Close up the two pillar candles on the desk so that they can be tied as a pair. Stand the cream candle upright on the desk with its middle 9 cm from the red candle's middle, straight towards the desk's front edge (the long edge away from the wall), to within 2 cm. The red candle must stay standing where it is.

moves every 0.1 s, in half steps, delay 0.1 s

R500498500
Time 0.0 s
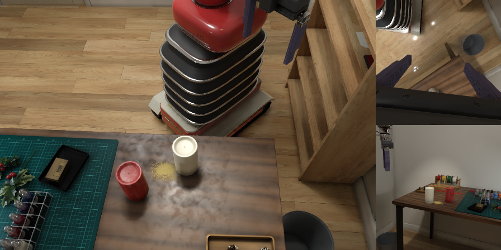C556 R547634402500600499565500424128

R491500492500496500500
R478504479500492500500
R460510463500486500500
R446516449500478500500
R433520436500474500500
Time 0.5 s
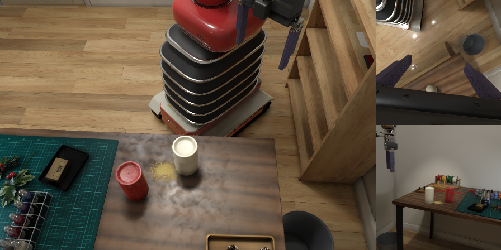C556 R541635397500600500571500430128

R426522429500472500500
R424524425500470500500
R422528427498470501500
R423528428498470501500
R423530428498470501500
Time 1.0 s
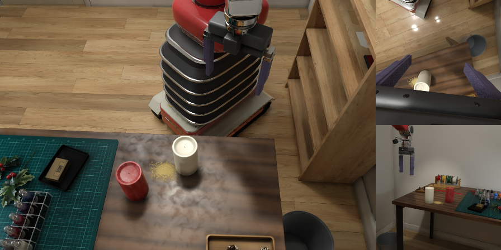C556 R522642378500600500587500450128

R425532427498470501500
R426536429498472501500
R428540430500472500500
R428544430500470500500
R434544438498472501500
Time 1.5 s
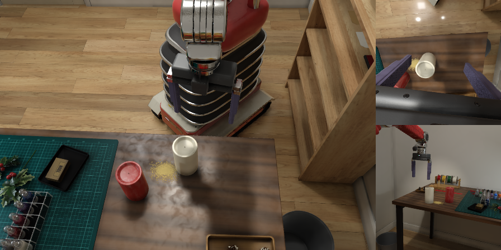C556 R503652360501600501597500475128

R446544449498476501500
R461536462498482501500
R471528474498488501500
R485514484497492500500
hold
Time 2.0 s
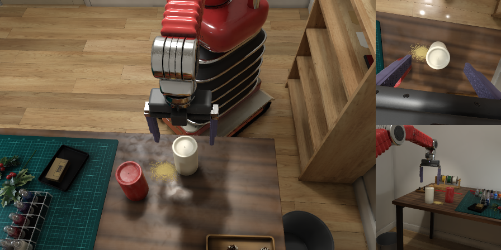C556 R492662349500600501600500492128

hold
hold
hold
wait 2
R501496502
R501494502
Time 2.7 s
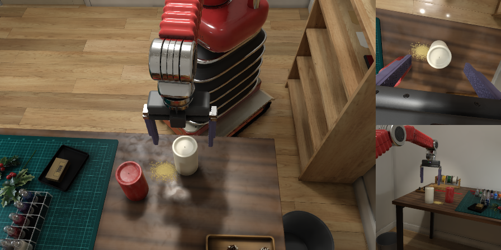C556 R491662348500600500600500493128

hold
hold
R500502500
R503520503
R504542505501500502460
R504566505
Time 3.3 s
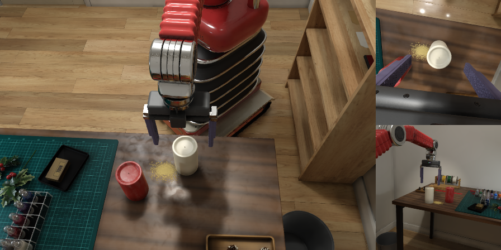C556 R491663349500600500600500493128

R503582503500500500500
R503580503
R501566502
R500548500
R500532500
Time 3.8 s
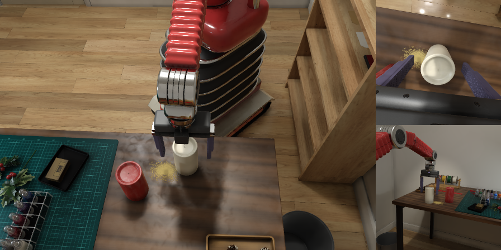C556 R492682349500600500600500493112

R500512500
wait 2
R501498502500500500460
R501498502500500500460
R500498500500500500460
hold
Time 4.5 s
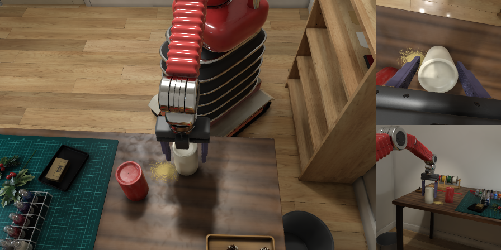C556 R492687349500600500600500493088

R500498500500500500460
R501496502500500500460
R503496500500500500460
R503498500500500500490
R500494500500500500490
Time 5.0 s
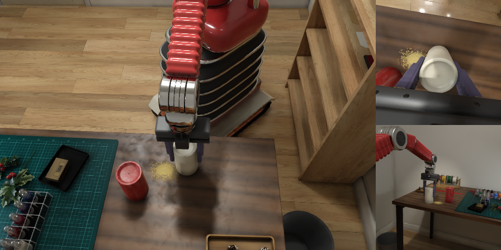C556 R492687349500600500600500493065

R500484500500500500490
R500468500
R500454500
R500448500
R500462500
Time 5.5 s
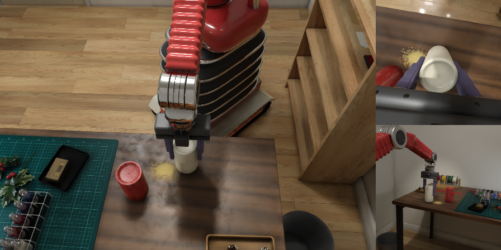C556 R492682349500600500600500493065

hold
hold
hold
R487494503
R470494504
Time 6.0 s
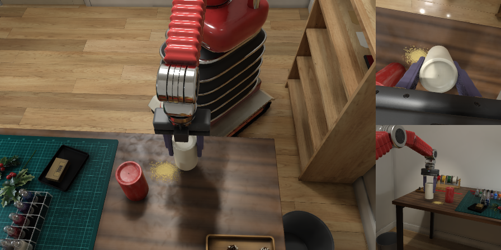C556 R492678349500600500600500493065

R451494506
R438496506
R424496508
R414496508
R409496509
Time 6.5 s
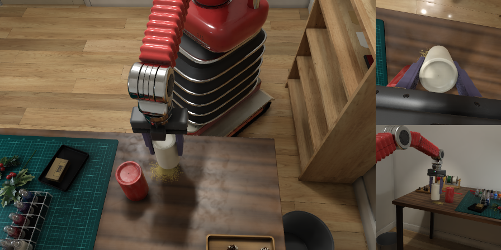C556 R477678351500600500600500493065

R412498510
R427514508
R445526506
R470534504
R486530501
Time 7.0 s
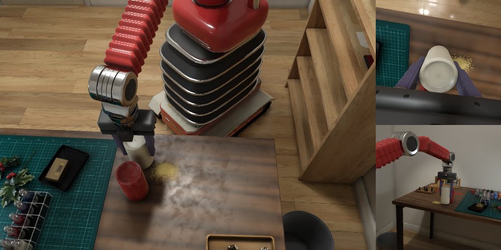C556 R458683352500600501600500493065

R500520500
R503510500
hold
hold
R500500500500500500519
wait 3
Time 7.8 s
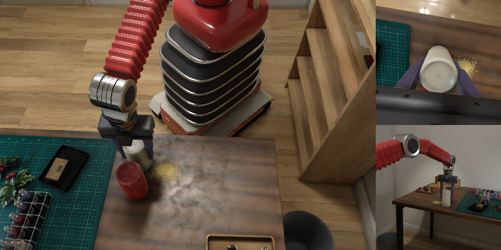C556 R457687352500600500600500493065

hold
R501498502
hold
hold
R500488500500500500540
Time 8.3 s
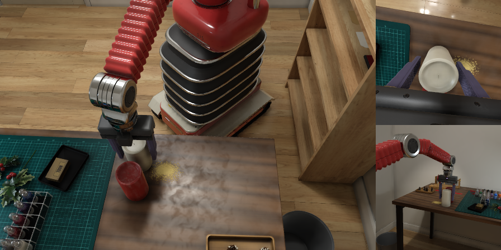C556 R457687352500600500600500493084

R500472500500500500540
R500448500500500500535
R501428502
R501412502
R501404502
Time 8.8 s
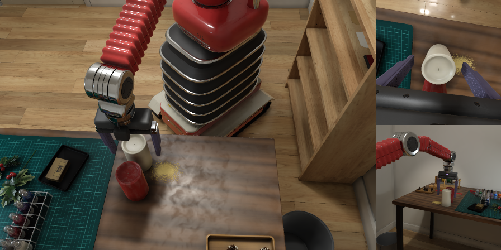C556 R457678352500600500600500493120

R504402512
R510406525
R516416541
R519434552
R519454554
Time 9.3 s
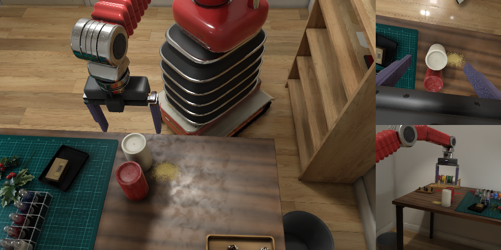C556 R459655357500600500600500493128

R517470546
R512484531
R507492515
hold
R500498500
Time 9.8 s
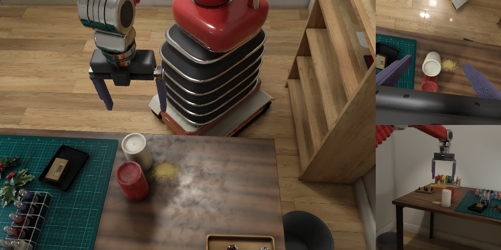C556 R462648366500600500600500493128

hold
hold
hold
hold
hold
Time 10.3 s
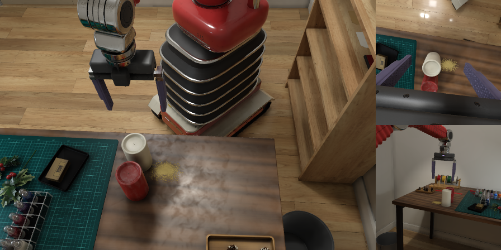C556 R462648366500600500600500493128

hold
hold
hold
hold
hold
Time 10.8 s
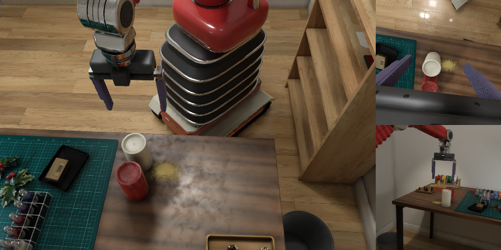C556 R462648366500600500600500493128

done
